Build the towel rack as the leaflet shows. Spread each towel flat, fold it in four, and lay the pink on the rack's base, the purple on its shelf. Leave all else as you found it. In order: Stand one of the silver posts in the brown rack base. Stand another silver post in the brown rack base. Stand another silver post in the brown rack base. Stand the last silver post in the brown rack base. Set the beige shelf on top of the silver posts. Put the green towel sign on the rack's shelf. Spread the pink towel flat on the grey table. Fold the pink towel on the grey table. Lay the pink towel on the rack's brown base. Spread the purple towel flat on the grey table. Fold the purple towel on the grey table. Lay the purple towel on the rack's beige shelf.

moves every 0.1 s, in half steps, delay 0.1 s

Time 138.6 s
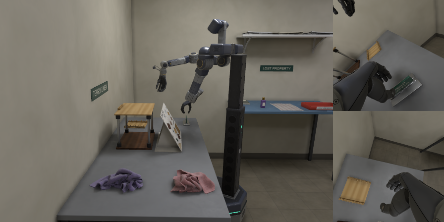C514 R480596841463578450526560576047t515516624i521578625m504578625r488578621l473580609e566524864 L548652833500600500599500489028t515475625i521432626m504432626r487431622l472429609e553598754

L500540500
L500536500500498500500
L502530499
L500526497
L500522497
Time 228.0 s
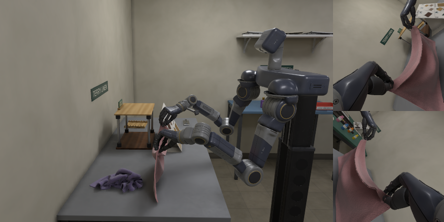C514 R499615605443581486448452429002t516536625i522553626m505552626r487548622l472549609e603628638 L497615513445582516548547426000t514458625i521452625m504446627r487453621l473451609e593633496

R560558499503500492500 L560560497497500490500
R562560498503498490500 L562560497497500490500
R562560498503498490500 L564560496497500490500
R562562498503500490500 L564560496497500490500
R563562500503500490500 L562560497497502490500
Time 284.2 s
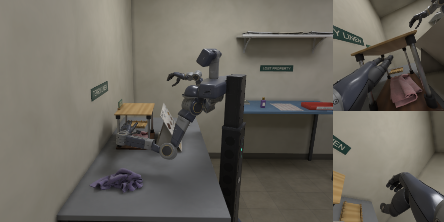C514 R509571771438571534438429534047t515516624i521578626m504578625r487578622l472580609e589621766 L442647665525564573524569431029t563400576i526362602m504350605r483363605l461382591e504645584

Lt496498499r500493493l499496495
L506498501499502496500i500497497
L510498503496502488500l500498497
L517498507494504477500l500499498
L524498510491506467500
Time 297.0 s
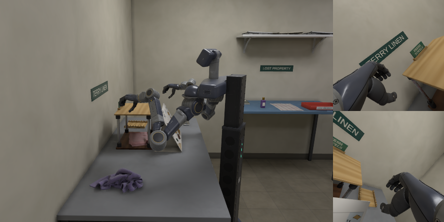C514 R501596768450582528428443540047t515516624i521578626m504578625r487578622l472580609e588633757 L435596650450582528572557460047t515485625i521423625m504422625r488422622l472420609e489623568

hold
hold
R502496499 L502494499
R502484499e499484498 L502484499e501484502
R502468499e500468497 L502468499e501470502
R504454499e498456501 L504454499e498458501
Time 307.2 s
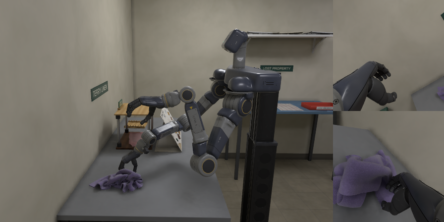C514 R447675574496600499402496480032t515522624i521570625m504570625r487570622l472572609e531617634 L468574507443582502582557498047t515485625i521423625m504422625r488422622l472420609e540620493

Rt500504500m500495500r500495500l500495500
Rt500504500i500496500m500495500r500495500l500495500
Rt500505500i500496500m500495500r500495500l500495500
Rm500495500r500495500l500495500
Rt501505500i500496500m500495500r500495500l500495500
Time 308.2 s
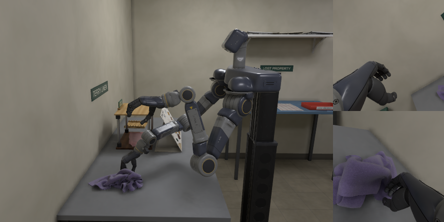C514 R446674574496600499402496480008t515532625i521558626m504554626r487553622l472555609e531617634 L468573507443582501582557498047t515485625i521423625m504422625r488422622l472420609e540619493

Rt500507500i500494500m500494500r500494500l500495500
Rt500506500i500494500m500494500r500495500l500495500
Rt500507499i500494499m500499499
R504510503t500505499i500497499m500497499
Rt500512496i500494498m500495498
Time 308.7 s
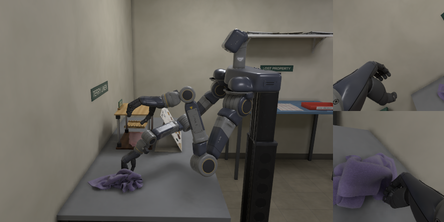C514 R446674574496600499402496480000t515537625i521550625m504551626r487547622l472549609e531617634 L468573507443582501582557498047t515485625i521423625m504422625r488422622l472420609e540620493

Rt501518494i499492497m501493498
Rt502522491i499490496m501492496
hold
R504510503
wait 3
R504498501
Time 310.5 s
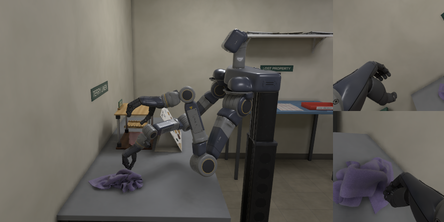C514 R448666574496600499402496480000t515544623i522551626m504548625r487549622l472550609e532617636 L468573507443582501582557498047t515485625i521423625m504422625r488422622l472420609e539619493

Rt502511496i498493497
Rt501503499i499497499m501500500
Rt500500499i499498499m500501500
Rt500498500i500501500m500504501r500503500l500503500
R502500502500502500500t500488501i501512502m500510501r500513501l498511501
R502500502500504500500t500476501i501525501m499521501r500524501l499520501
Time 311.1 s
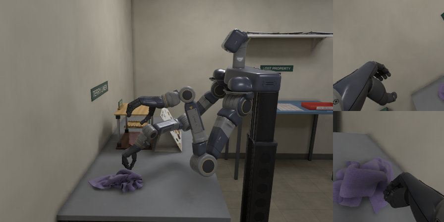C514 R448666574496600499402496480000t514541624i522552626m504551625r487553622l472554609e532617636 L468574507443582501582557498047t515485625i521423625m504422625r488422622l472420609e539619493

R502502502500506500500t500475500i500525499m500523500r500524500l500521500
R502502504500508500500i499516498m500515499l501515500
R502502504500508500500m501510500l501510499
R502502504500508500500m500506500l501505499
R500502504500508500500l501503499
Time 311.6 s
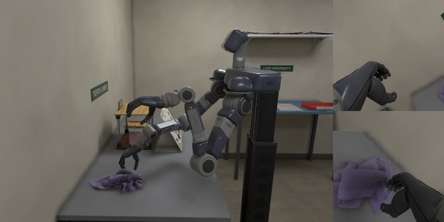C514 R448667574497600499401497486048t514515624i521579625m504576625r487579622l472579610e532617635 L468574507443582501582557498047t515485625i521423625m504422625r488422622l472420609e539619493

R502502504500508500500
R502500504500508502500
R502500504500508502500
R502502504500508500500
R502506504500508500500
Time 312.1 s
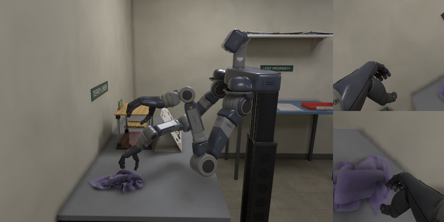C514 R448667575496600500400496494051t514514624i521580625m504580625r487579622l473582609e532618634 L468574507443582501582557498047t515485625i521423625m504422625r488422622l472420609e539619493

R502510502500506500500
R502514502500504500500
R502520502
R502522502
R502522502
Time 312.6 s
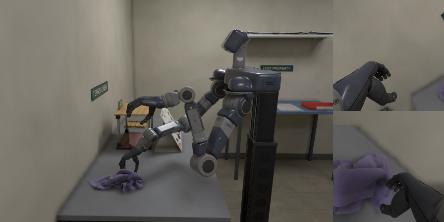C514 R448672576496600500400496499051t514514624i521580625m504580625r487579622l473582609e533619632 L468574507443582501582557498047t515485625i521423625m504422625r488422622l472420609e539619493

R502516502
R500510500
R502508502t501501501
hold
hold
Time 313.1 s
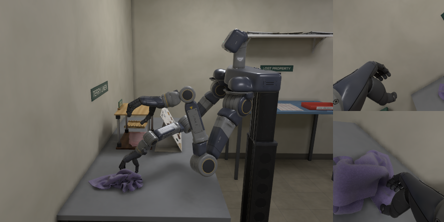C514 R448674576496600499400496499051t514514624i521579625m504580625r487579622l473582609e533619632 L468573507443582501582557498047t515485625i521423625m504422625r488422622l472420609e540619493

R502506502
hold
Rt501505500i500495500m500495500r500494499l500495500
R502508502
Ri500495500m500495500r500495500l500495500
Rt500505500i500495500m500495500r500495500l500495500
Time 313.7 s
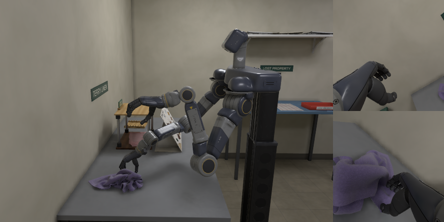C514 R447674576496600499400496498046t515516625i521577625m504576625r487575621l473578609e533619632 L468574507443582502582557498047t515485625i521423625m504422625r488422622l472420609e540620493

Rt500505500i500495500m500495500r500495500l500495500
Rt500505500i500495500m500495500r500495500l500495500
Rt500506500i500495500m500495500r500495500l500495500
Rt500506500i500495500m500495500r500495500l500495500
Rt500506500i500495500m500495500r500495500l500495500
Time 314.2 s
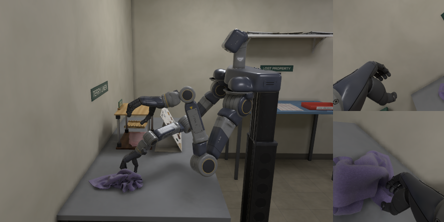C514 R447674576496600499400496499033t515521625i521572626m504567625r487566621l472569609e533619632 L468573507443582501582557498047t515485625i521423625m504422625r488422622l472420609e540620493

R506510503t501507500i500494500m500495500r500495500l500495500
Rt501506500i500494500m500495500r500495500l500495500
Rt500507500i500494500m500495500r500495500l500495500
R504510501t500506500i500493500m500495500r500495500l500495500
Rt500507500i500493500m500494500r500495500l500495500
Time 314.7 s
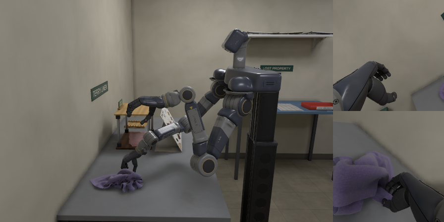C514 R447674576495600499400495499017t515530625i521566626m504560626r487558622l472561609e533619632 L468573507443582501582557498047t515485625i521423625m504422625r488422622l472420609e539619493

R506508503t500507499i500492499m500494499r500495500l500495500
Rt500507499i500497499m500494499r500495500l500495500
Rt500506500m500494500r500495500l500495500
Rt500506500r500494500l501495500
Rt500507499m501493499l501495500
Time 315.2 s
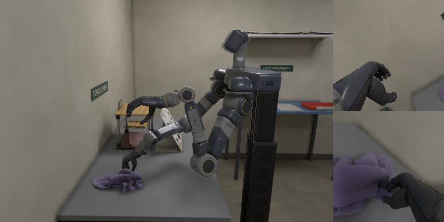C514 R447674576495600499400495499005t515536625i521560625m503554626r487551622l472554609e533619632 L468574507443582502582557498047t515485625i521423625m504422625r488422622l472420609e539620493

Rt500508498i500499500m501496498r501500500l500499500
Rt501514495i500495499m501494497
Rt502521492i499491497m501492496l500501500
R504508501t502523491i499491497m501491496
hold
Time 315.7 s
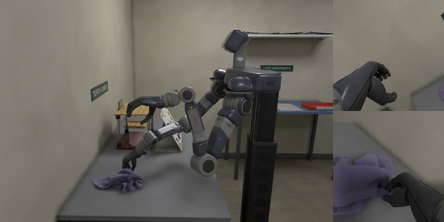C514 R447674576495600500400495498001t516540625i521558625m504554627r488550622l472551609e533619632 L468573507443582501582557498047t515485625i521423625m504422625r488422622l472420609e539619493

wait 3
R504506501
hold
hold
R504496501 Lt500497500i500501500m500501500r500502500l500501500
R504486501 L506500501t500490499i500504500m500502500
R502466502 L510500501t500496499i500502500m500501500
R504446500 L512500501500502500500t500502500i500500501
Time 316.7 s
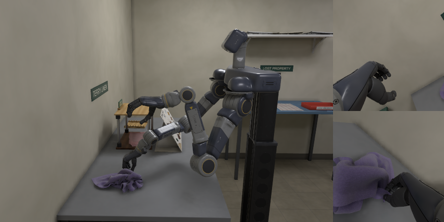C514 R448671576496600500400496499001t516540625i521558625m504554627r488550622l472551609e533619633 L469574507443582502582557498039t515478624i521425625m504424625r488423622l472421609e540620493

R510430497501494506500 L514510500498508498500i500499500
R515420492503488512500 L516524498495514495500
R525408487506482519500e503498522 L518540498493524491500t500501500
R530398484507478525500e505500526 L520554496493532489500
R534396482507476527500e507500523 L520560496493536489500
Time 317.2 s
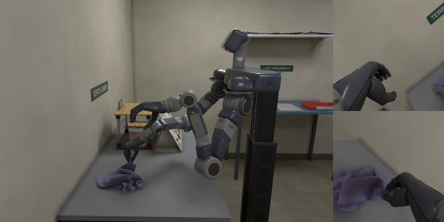C514 R451650573484599502402485488001t516541625i521558625m504554627r488550622l472551609e533619636 L472581506448585506584552484044t515483624i521424625m504424625r488423622l472421609e544622493

R534396482507474527500e502498520 L520562498491538489500
R534394482508474529500e498494520 L520562498490538487500
R534394482506474530500e494488519 L520562498490536487500
R534396482506474530500e488484518 L520562498490536487500
R534396482508474529500e482480516 L518564498490538487500
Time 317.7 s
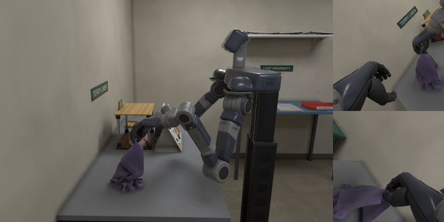C514 R460618567454589500418458461000t517541625i521558625m504555628r488550622l472551609e533617643 L478601505464592515576539448044t515483624i521424625m504424625r488423622l472421609e555627494

R534396482508474529500e478474515 L518562498490538487500
R534396484507474527500 L520562498490538487500
R534396484507474527500 L520562498490536487500
R534394484506474530500 L518562498490536487500
R534394484506474530500e468452518 L518562500490538487500
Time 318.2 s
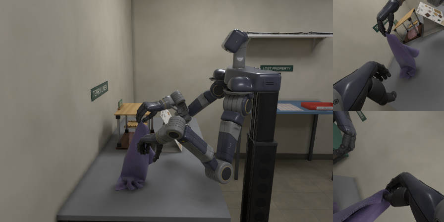C514 R467591562434575494442444441000t517542624i521559625m504555628r488550622l472551609e528610646 L483617505480596517558526423044t515483624i521424625m504424625r488423622l472421609e556628493

R532396484508474529500e466444520 L518560500491536489500e502494484
R530400484507476525500e465444510 L516552500491532489500e505492477
R530406480504482520500e466442500 L514544498493526491500e505490475
R527414476502488514500e462440487 L510528499495518495500e504492481
R525422475501494508500e463438474 L506512501498508498500e502494486
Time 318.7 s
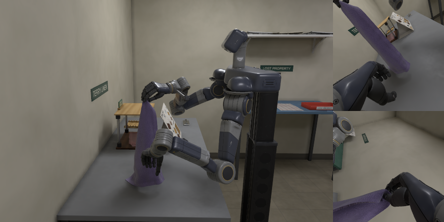C514 R475563556421559482470437428000t517542624i521559625m504555628r488550622l472551609e518595649 L488632504494599514534515407044t515483624i521424625m504424625r488423622l472421609e557626489

R523426473 L504504501
R521428471 L502500502500500500500
R521430473 L502498502
R521432475
R520440479e486442466
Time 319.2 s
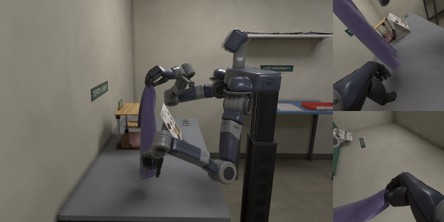C514 R481541548420557481472437427000t517542624i521559625m504555628r488550622l472551609e507574635 L488633504495599513532514406044t515483624i521424625m504424625r488423622l472421609e558626487

R516454486
R512482501
R510510515
R505532528
R504542532
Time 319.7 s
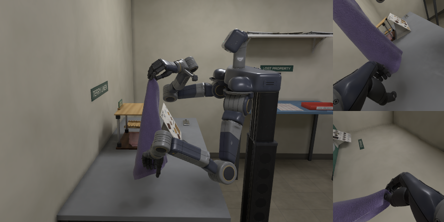C514 R483539548420557481472437427000t517542624i521559625m504555628r488550622l472551609e507571635 L488633504495599513532514406044t515483624i521424625m504424625r488423622l472421609e558626487

R504546532
R504546534
R505544538 L503502506
R503542544e529548555 L501504512e503498494
R503540556e538548564 L498508520e505498491
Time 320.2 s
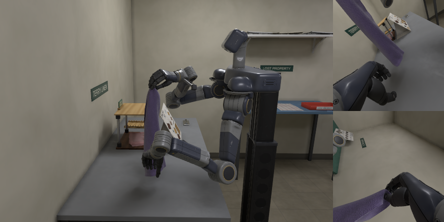C514 R484552558420557481473437427000t517542624i521559625m504555628r488550622l472551609e513585647 L488634505495599513532514406044t515483624i521424625m504424625r488423622l472421609e559626487

R504536566 L497510527e504502500
R505534570 L498512532500500500500
R505534570 L498514532
R505534570 L496514533
R505534570 L498514532
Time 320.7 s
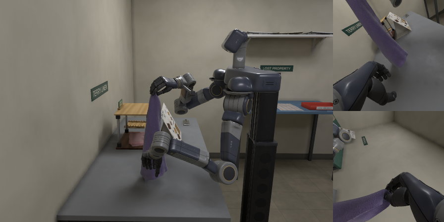C514 R484562577420557481473437427000t517542624i521559625m504555628r488550622l472551609e529600664 L487638513496599513532514406044t515483624i521424625m504424625r488423622l472421609e560627489

R505538570502500498500 L496516535
R507544570503500496500e599540548 L496516537498500500500
R507550572503500494500e606536541 L497518539
R507556572505500489500e606536529 L495518541496500499500
R507560570505502489500e605528519 L495520543
